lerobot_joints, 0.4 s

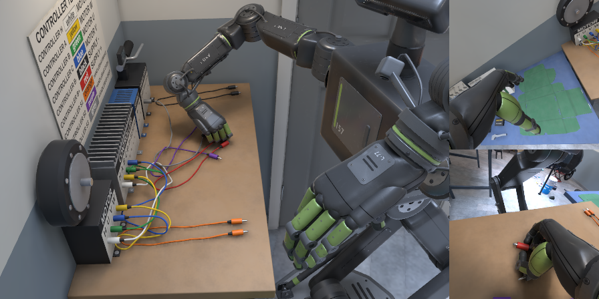R joints 94 72 -118 93 -56 90 79, 298 -384 858, -25 -15 -96, -51 86 0, 8, tips 18 30 106, 18 63 108, 6 44 75, -10 40 66, -21 39 59. L joints 23 119 18 118 116 -79 34, 329 333 1232, 0 0 -100, -100 0 0, 96, tips 15 12 123, 21 -106 124, 4 -106 125, -13 -107 122, -28 -104 102. Torso joints 402. Base. Camera 540 620 1634, -19 -76 -63, -96 26 -2
{"right_j1.pos": 94.0, "right_j2.pos": 72.1, "right_j3.pos": -117.5, "right_j4.pos": 93.4, "right_j5.pos": -56.4, "right_j6.pos": 89.7, "right_j7.pos": 79.0, "right_grip.pos": 8, "right_thumb_x.pos": 17.7, "right_thumb_y.pos": 30.4, "right_thumb_z.pos": 106.1, "right_index_x.pos": 18.0, "right_index_y.pos": 63.2, "right_index_z.pos": 107.6, "right_middle_x.pos": 6.3, "right_middle_y.pos": 43.7, "right_middle_z.pos": 74.6, "right_ring_x.pos": -9.8, "right_ring_y.pos": 40.0, "right_ring_z.pos": 66.4, "right_little_x.pos": -21.1, "right_little_y.pos": 39.4, "right_little_z.pos": 59.2, "left_j1.pos": 23.0, "left_j2.pos": 119.1, "left_j3.pos": 18.1, "left_j4.pos": 117.8, "left_j5.pos": 116.3, "left_j6.pos": -79.0, "left_j7.pos": 33.6, "left_grip.pos": 100, "left_thumb_x.pos": 15.0, "left_thumb_y.pos": 12.0, "left_thumb_z.pos": 123.1, "left_index_x.pos": 21.1, "left_index_y.pos": -105.7, "left_index_z.pos": 124.2, "left_middle_x.pos": 4.0, "left_middle_y.pos": -106.2, "left_middle_z.pos": 125.3, "left_ring_x.pos": -12.6, "left_ring_y.pos": -106.9, "left_ring_z.pos": 121.5, "left_little_x.pos": -28.2, "left_little_y.pos": -104.4, "left_little_z.pos": 102.2, "t1.pos": 401.7, "forward.pos": 0.0, "left.pos": 0.0, "turn_left.pos": 0.0}

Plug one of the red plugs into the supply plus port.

{"right_j1.pos": 93.8, "right_j2.pos": 72.1, "right_j3.pos": -117.6, "right_j4.pos": 93.8, "right_j5.pos": -56.6, "right_j6.pos": 89.3, "right_j7.pos": 79.2, "right_grip.pos": 1, "right_thumb_x.pos": 17.7, "right_thumb_y.pos": 35.4, "right_thumb_z.pos": 106.1, "right_index_x.pos": 18.0, "right_index_y.pos": 58.2, "right_index_z.pos": 107.6, "right_middle_x.pos": 6.2, "right_middle_y.pos": 43.7, "right_middle_z.pos": 74.7, "right_ring_x.pos": -9.9, "right_ring_y.pos": 40.2, "right_ring_z.pos": 66.0, "right_little_x.pos": -20.8, "right_little_y.pos": 39.4, "right_little_z.pos": 59.2, "left_j1.pos": 23.0, "left_j2.pos": 119.1, "left_j3.pos": 18.1, "left_j4.pos": 117.8, "left_j5.pos": 116.3, "left_j6.pos": -79.0, "left_j7.pos": 33.6, "left_grip.pos": 100, "left_thumb_x.pos": 15.0, "left_thumb_y.pos": 11.9, "left_thumb_z.pos": 123.1, "left_index_x.pos": 21.1, "left_index_y.pos": -105.6, "left_index_z.pos": 124.2, "left_middle_x.pos": 4.0, "left_middle_y.pos": -106.2, "left_middle_z.pos": 125.3, "left_ring_x.pos": -12.6, "left_ring_y.pos": -106.9, "left_ring_z.pos": 121.5, "left_little_x.pos": -28.2, "left_little_y.pos": -104.3, "left_little_z.pos": 102.2, "t1.pos": 401.7, "forward.pos": 0.1, "left.pos": 0.0, "turn_left.pos": 0.0}
